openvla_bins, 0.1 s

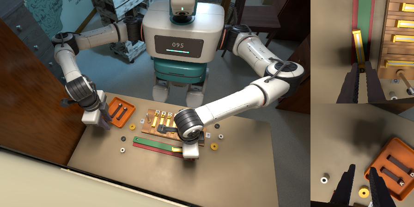R -210 89 699, 8 52 85, 6 -86 51, 30. L 144 185 634, 22 51 83, 5 -85 52, 14. Base. Camera 715, -7 -52 -85

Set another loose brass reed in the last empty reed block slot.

128 128 128 128 128 128 59 129 121 131 127 120 116 0 128 128 128
